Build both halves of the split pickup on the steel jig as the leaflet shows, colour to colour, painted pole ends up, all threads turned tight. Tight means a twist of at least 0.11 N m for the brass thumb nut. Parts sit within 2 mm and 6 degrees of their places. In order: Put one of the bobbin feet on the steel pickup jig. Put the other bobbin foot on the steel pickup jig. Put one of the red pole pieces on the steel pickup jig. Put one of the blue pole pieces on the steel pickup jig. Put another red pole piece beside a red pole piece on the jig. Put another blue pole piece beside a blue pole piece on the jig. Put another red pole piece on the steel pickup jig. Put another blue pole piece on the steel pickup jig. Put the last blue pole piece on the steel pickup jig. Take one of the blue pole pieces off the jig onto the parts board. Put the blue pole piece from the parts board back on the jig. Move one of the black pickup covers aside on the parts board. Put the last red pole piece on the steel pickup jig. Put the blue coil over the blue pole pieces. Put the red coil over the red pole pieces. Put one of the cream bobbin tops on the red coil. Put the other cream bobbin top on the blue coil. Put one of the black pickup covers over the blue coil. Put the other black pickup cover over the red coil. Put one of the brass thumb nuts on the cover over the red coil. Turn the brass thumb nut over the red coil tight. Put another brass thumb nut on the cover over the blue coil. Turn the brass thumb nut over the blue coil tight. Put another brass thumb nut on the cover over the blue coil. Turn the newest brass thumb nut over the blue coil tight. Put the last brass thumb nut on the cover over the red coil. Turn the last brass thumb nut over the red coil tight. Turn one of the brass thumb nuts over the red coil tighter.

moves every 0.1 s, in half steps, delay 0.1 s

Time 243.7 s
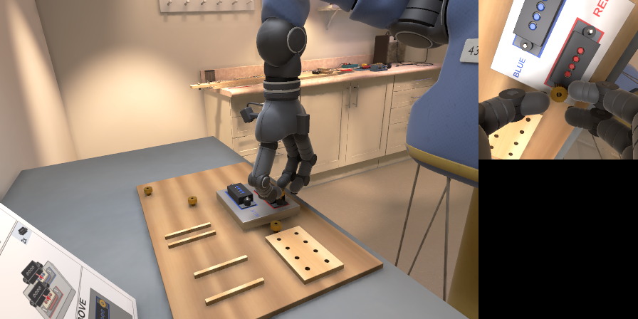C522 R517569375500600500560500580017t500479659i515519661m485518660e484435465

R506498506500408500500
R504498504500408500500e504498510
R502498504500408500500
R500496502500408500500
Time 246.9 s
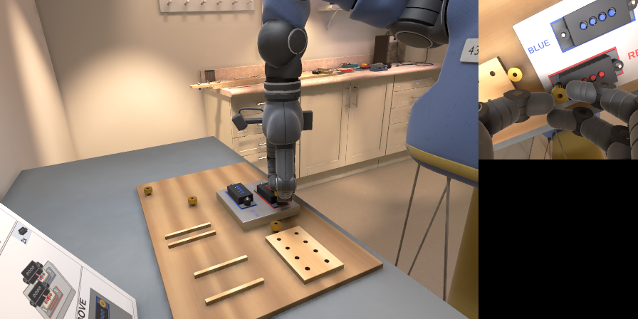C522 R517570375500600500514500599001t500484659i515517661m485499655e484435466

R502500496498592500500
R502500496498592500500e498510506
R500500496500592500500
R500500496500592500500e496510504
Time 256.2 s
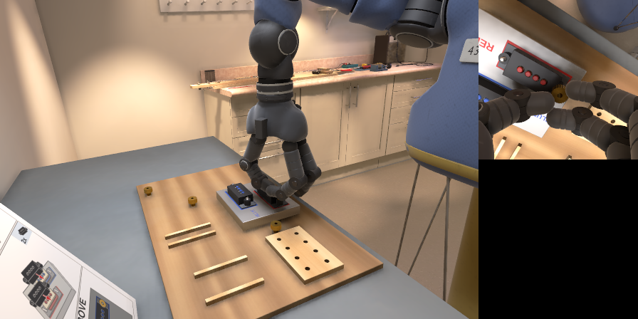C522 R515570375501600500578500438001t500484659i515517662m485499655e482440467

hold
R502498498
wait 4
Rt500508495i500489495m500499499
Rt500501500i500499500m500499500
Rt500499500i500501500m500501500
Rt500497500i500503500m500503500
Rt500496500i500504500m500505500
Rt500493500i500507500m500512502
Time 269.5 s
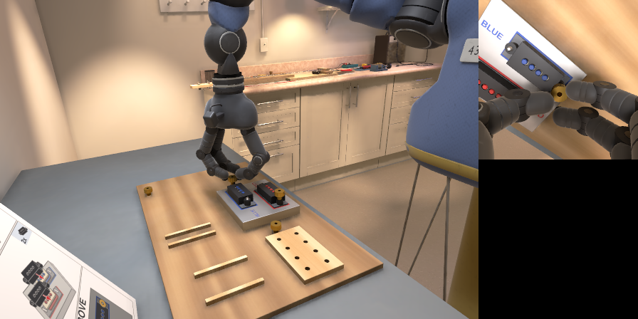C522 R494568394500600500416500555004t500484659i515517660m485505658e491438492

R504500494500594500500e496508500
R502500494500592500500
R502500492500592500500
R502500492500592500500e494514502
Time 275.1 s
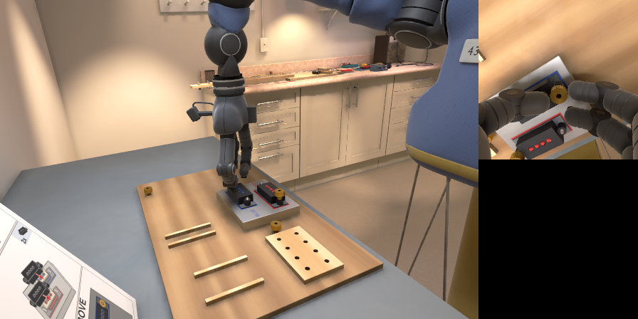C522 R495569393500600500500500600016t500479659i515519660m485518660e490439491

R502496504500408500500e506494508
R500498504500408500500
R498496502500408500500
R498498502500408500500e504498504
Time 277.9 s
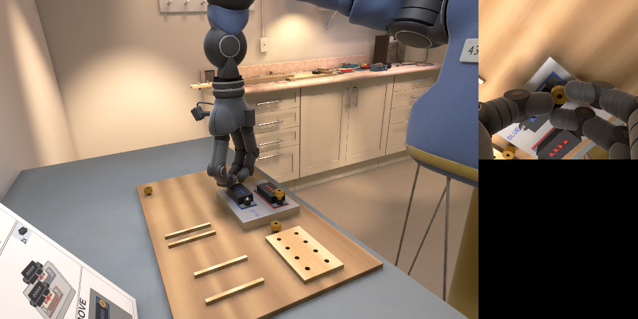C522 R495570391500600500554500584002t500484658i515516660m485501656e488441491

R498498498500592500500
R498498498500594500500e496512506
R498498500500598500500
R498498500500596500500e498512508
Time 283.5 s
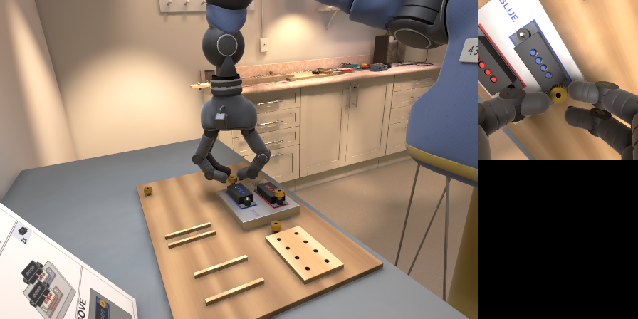C522 R494570394500600500400500506013t500482659i515517660m485516660e491437492

R502500500500498502500t500499500i500500499m500495500
Rt500498499i500500499m500495500
Rm500495500
R502498498t500502499i500498499m500499499
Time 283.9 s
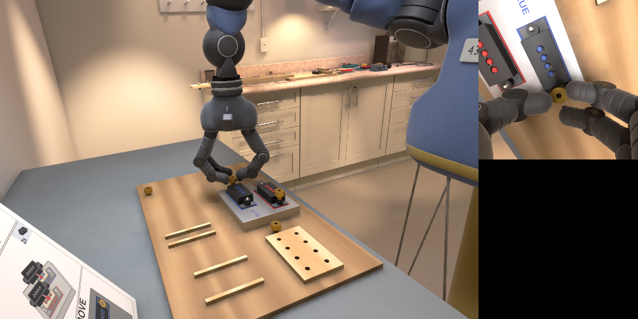C522 R493570394500600500400500503010t500482659i515517660m485511660e491437492

R502496498500506500500t500506497i500496498m500498497
R504496498500540500500t500509496i500494497m500496497
R506498498500576500500t500506497i500495498m500498498e498508502
R506498496500590500500t500506497i500494498m500498500
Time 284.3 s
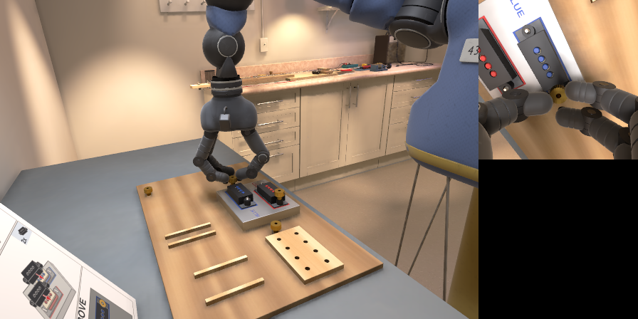C522 R494570394500600500401500516007t500483658i515516660m485508658e491438492

R506498496500594500500t500507496i500493497m500499499
R506498494500594500500t500508495m500498499e496510502
R504498494500594500500t500509495i500492496m500497499
R504498494500594500500t500510495i500491496e496512502
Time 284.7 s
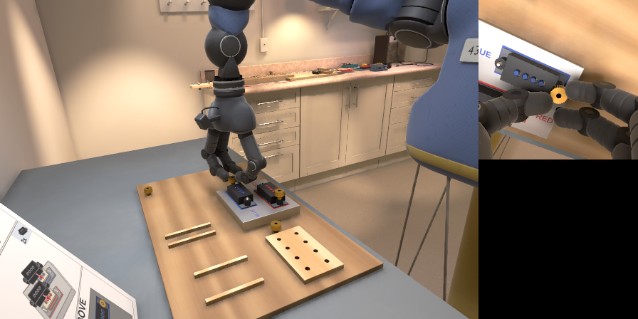C522 R495570394500600500434500575005t500483658i515516660m485506657e490439492

R502498494500594500500t500511494i500489495m500497499
R502498494500594500500e496512502
R500498494498596500500t500511494e500506504
R500498494500594500500
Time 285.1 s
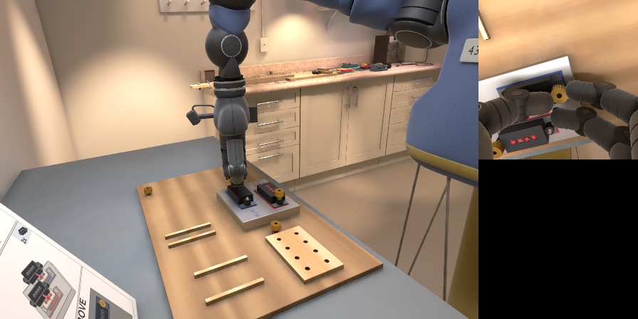C522 R495570392500600500509500600003t500484659i515517660m485502656e489440491

R500498496500594500500
R498500496500594500500e496514506
R498498496500592500500
R498498496500594502500e496514506
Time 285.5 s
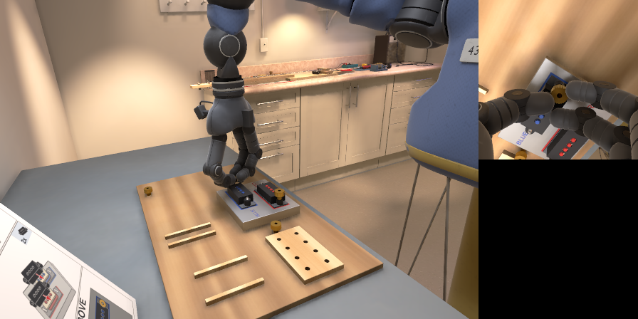C522 R495570391500600500565500576003t500484659i515517660m485502656e488442490

R498498498498596502500e500512508
R498498498498596500500
R498498500500596500500e498514508
R498498500500596500500
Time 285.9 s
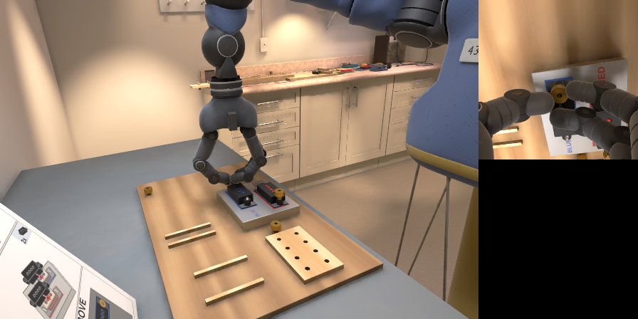C522 R493570391500600500599500513003t500484659i515517660m485502656e488444491

R498498500500596500500e500510508
R498498502500596500500
R500498502500596500500
R500498502500596502500e497516512
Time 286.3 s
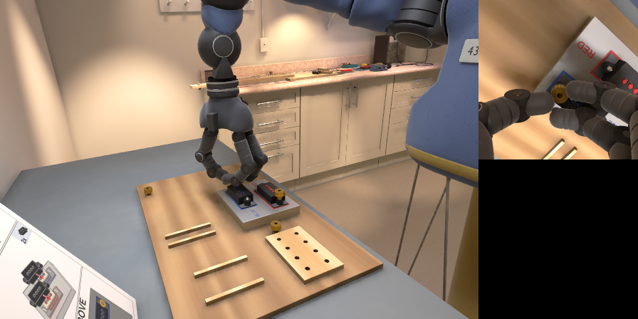C522 R492570391500600500576500435003t500484659i515517661m485502656e487446492

R502498504500596502500e502508510
R502498504500596500500
R502498504500594500500e499514512
R504498504500594500500
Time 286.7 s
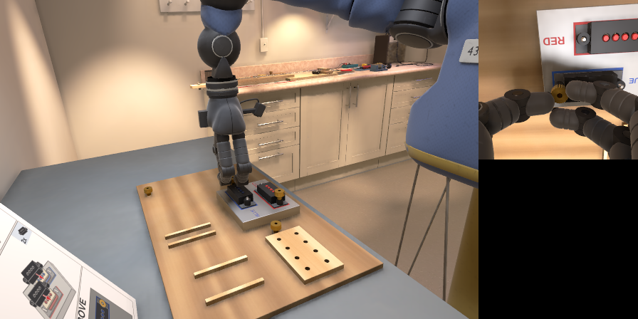C522 R491570392500600500522500402003t500484659i515517661m485502656e487448494

R504498502500592500500e502508510
R504498502500592500500
R506498502500594500500
R506498502500592500500e500512506
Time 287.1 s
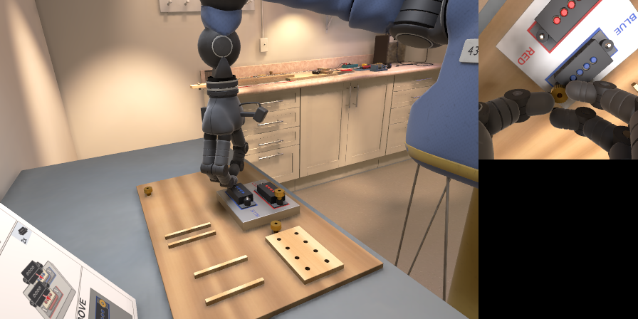C522 R492570394500600500453500412003t500484659i515517661m485502656e488449495

R506498500500588500500t500508495i500490495
R504498500500558500500t500503498i500496498
R502496498t500499500i500501500m500501500
Rt500498500i500502500m500502500
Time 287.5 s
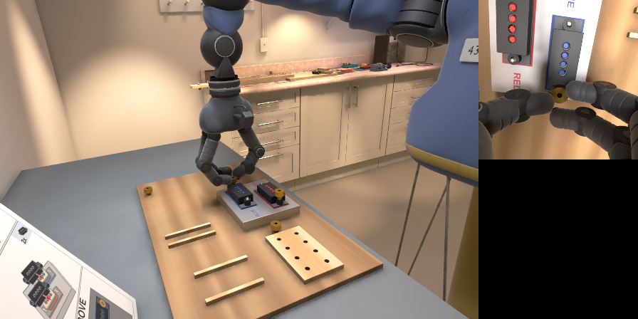C522 R493570394500600500411500455003t500484659i515517661m485502656e487451497

R502494498500496500500t500497500i500504500m500504500
R500494498500464500500t500496499i500505500m500505500e504494500
R498496496502428500500i500503500m500512503
R498496494502410500500t500499500i500499500m500511504e500492496
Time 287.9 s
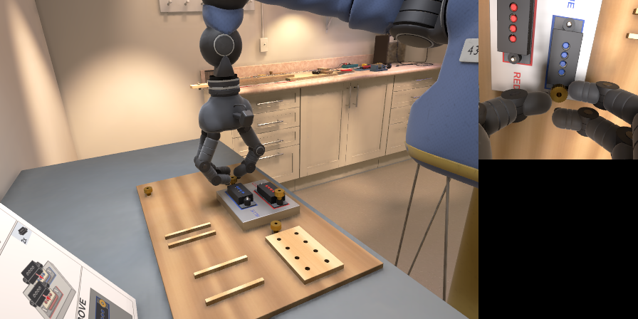C522 R492569394500600500416500445010t500481659i515520661m485505656e488450496

R500496494500406500500m500509503
R500496494500408502500i500497500m500505502e500496500
R500498494500408502500m500503501
R502498492500408500500e500496496
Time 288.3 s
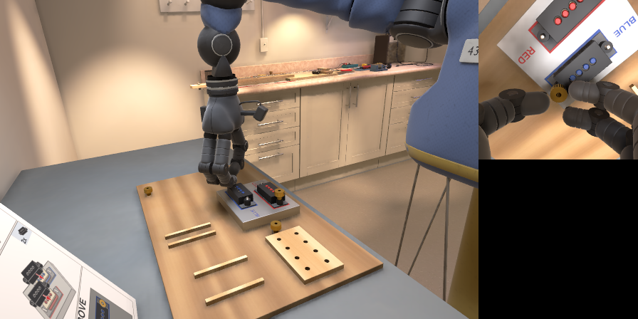C522 R492569393500600500471500404016t500480659i515519661m485517659e487448495

R504498494500406500500e502494496
R504496494500404500500
R506496494500404500500e502494496
R506498494502404500500
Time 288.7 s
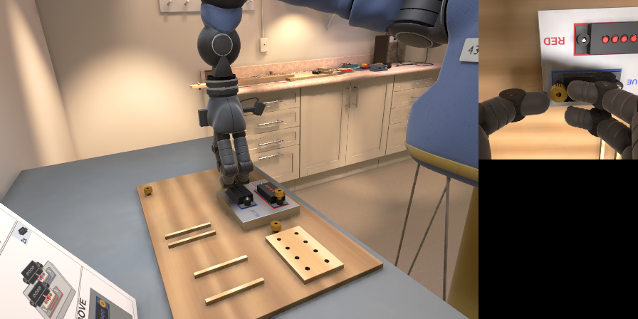C522 R492569392500600500550500414016t500480659i515518661m485518660e488446493

R506496494500404502500
R506498496500404500500e502496500
R508498498500404500500
R508496496500404500500
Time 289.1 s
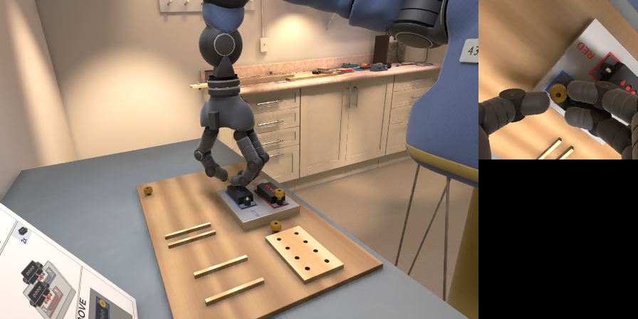C522 R493569391500600500592500461016t500480659i515518661m485518660e488445492

R508498498500404500500e502494500
R508498500500404502500e504490498
R508496500500406502500e504494502
R506498502500408500500e504498504
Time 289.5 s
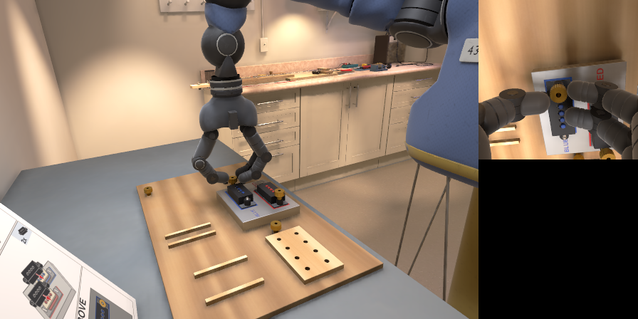C522 R494569391500600500594500534016t500480659i515518661m485518660e488442491

R506498502500408500500
R506496502500408500500
R506496504500408500500e506496506
R504498504500408500500
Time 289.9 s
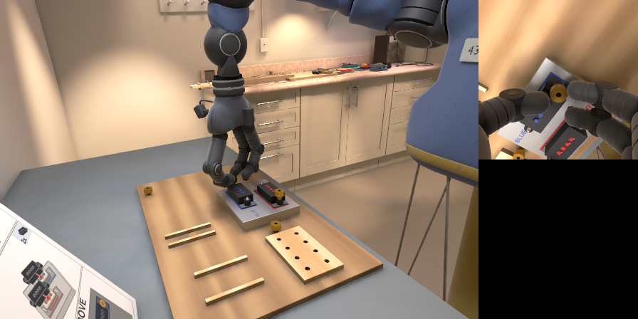C522 R495569392500600500549500587016t500480659i515518661m485518660e489441491

R504498504500408500500
R502498506502408502500e504496506
R500498504502406502500
R500496502500406500500e506496506
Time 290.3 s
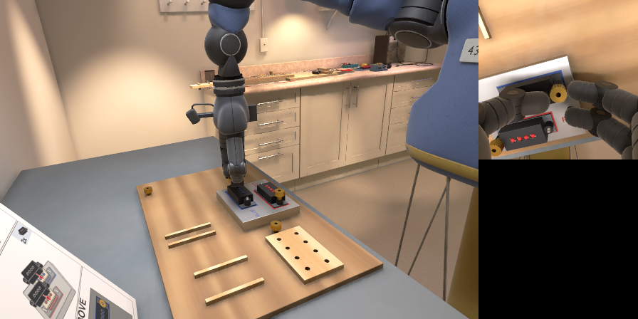C522 R495569393500600500480500598016t500480659i515518661m485518660e490440492

R500496504500408500500
R500496504500408500500e506494508
R500498502500408500500
R498500500500408500500
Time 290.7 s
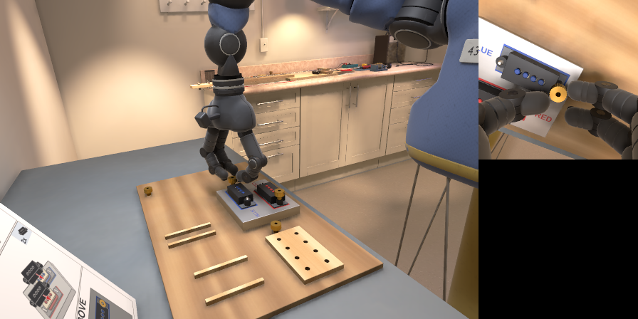C522 R494569394500600500421500561016t500480659i515518661m485518660e491438492

R496500500502412500500t500503500i500497500m500498501e500500502
R498500500502440500500t500505500i500494500m500495501
R502500498500476500500t500505500m500495500
Rt500499499i500499499m500494499
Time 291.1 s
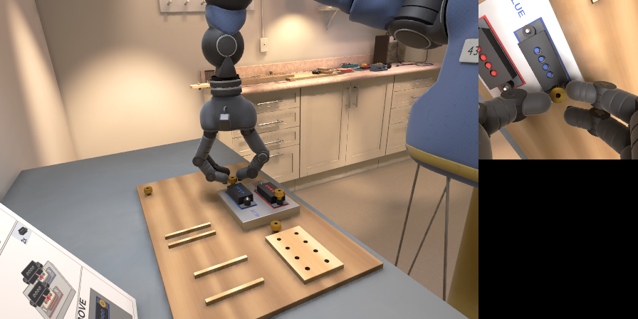C522 R493570394500600500400500505012t500482659i515516661m485516661e491437491

Rm500494500
R502500500t500499500m500495500
Rt500501500m500500499
R502498500500504500500t500505498i500495498m500498498
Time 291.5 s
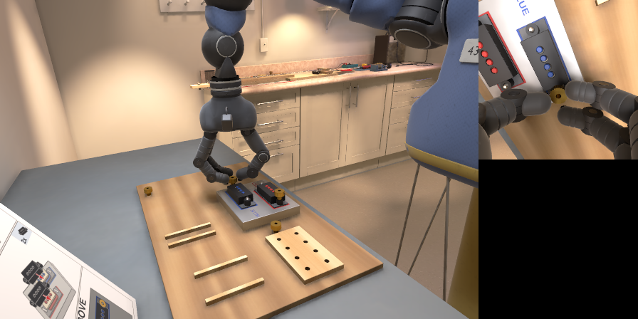C522 R493570394500600500400500503009t500481658i515516660m485509661e491437492

R504496498500532500500t500509495i500492496m500495496
R506498498500568502500t500507496i500494497m500496497e498506502
R508498496500588502500t500507497i500493497m500497499
R506498496500594500500t500508496i500491496m500498499e498510504
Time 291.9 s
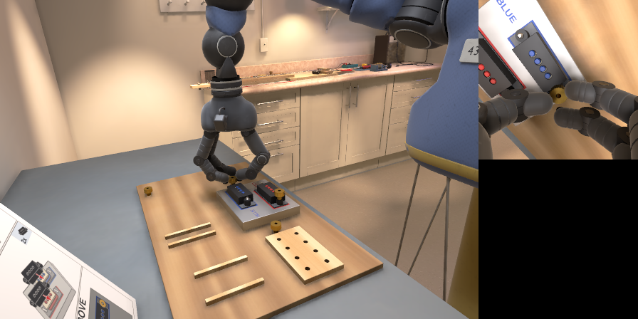C522 R494570394500600500407500536005t500483658i515516660m485506657e490438492

R506498496500594500500t500509495i500490495m500497499
R504498494500594500500t500511494i500489495m500497499e496510502
R504498494500592500500t500512493i500487494m500496498
R504498494500592500500t500513492i500486493e496512504
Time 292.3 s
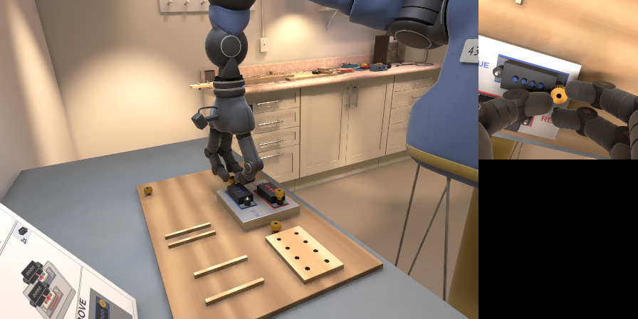C522 R495570393500600500446500584004t500483658i515516661m485503656e490439491

R502498494498594500500
R502498494498594500500t500515491i500484492m500497499e498510504
R500498496500592500500
R500498496500592500500
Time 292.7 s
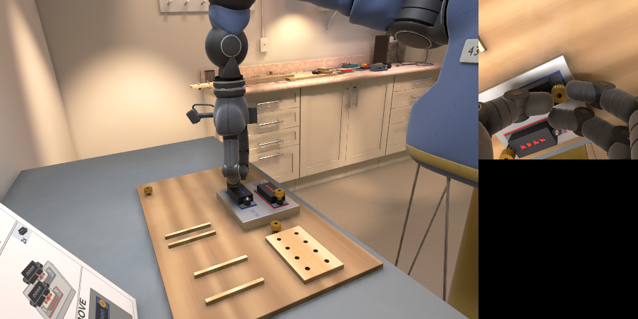C522 R495570392500600500515500599002t500484659i515516661m485500655e489441491

R500498496500592500500e498512504
R500498496500592500500
R498498496500592500500e496514504
R498498498500594500500e498512508
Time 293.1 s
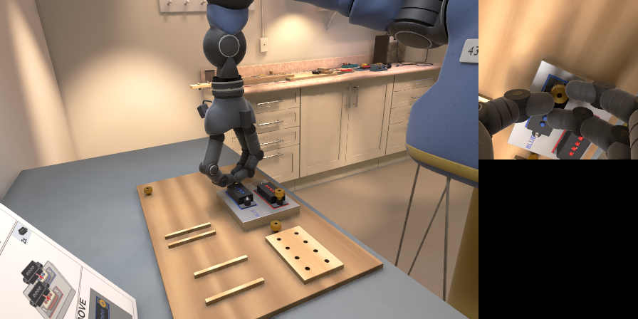C522 R494570391500600500575500566001t500484659i515517661m485499655e488442490

R498500498500598502500
R498500500500598502500e498512508
R498498500498596500500
R498498500498596500500e501510512
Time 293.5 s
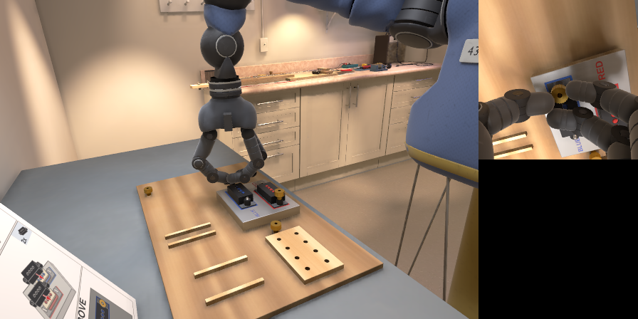C522 R493570391500600500600500498001t500484659i515517661m485499655e487444491

R500498502500596500500
R500498502500598500500
R500498502500596500500e500514510
R502498502500596502500
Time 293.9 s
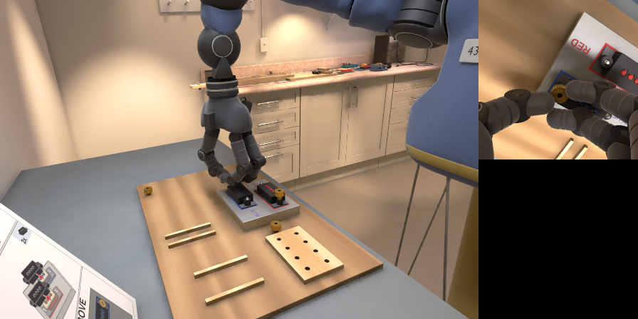C522 R492570392501600500573499431001t500485659i515517661m485499655e487446493

R502498502500596502500e500512508
R502498502500594500500
R502498502500594500500e500512510
R504498502500592500500
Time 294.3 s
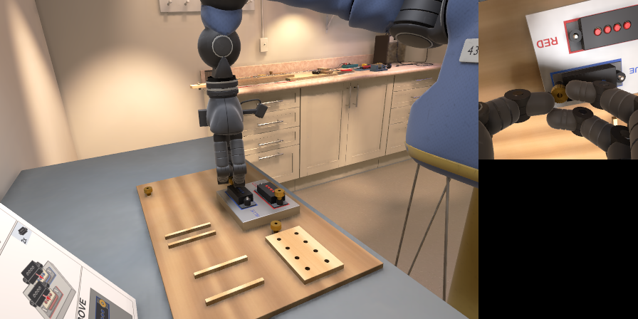C522 R492570393500600500499500400001t500485659i515517661m485499655e487448495

R504498502500592500500e502508508
R504498502500592500500
R506498500500594500500
R506498500500592500500t500513492i500484492e500510508
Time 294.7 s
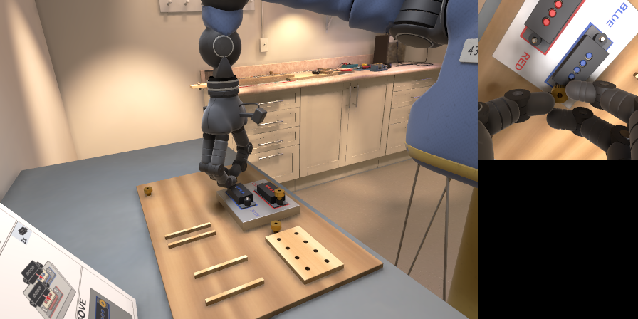C522 R492570394500600500441500419001t500485659i515517661m485499655e488450496

R504498500500564500500t500506497i500493497
R502496498500526500500t500499500i500501500m500501500
Rt500498500i500502500m500502500
R500496498t500497500i500504500m500504500
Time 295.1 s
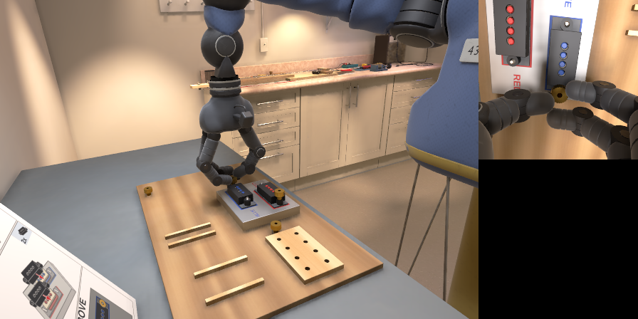C522 R493570394500600500411500455001t500484659i515517661m485499655e487451496

R500496498500472500500t500496499i500505500m500505500
R500494496502434500500t500495499m500513502e500496500
R500496496502412500500t500498500i500500499m500514504
R500496494500406500500i500497499m500512504e502494498
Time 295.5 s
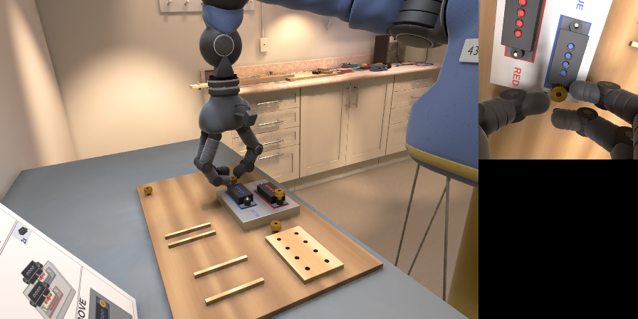C522 R492569394500600500424500435012t500479658i515521661m485506655e487450496

R500496494500406500500t500502500m500507503
R500496494500408500500
R500498492500408500500t500501500m500502501e500496496
R502498492500408502500m500501501e502488494
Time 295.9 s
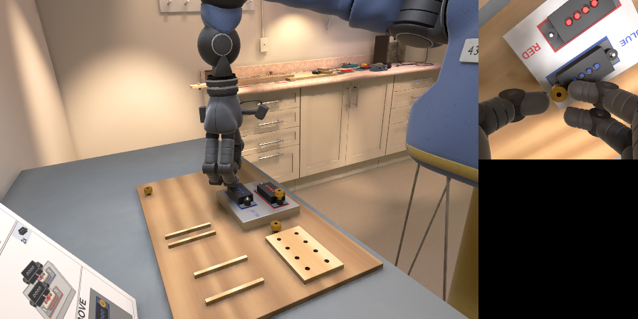C522 R492569393500600500485500401016t500480658i515519661m485517659e487449495

R504496494500406502500e502492496
R506498494502404500500
R506498494502404500500
R506498494500404500500e502494500
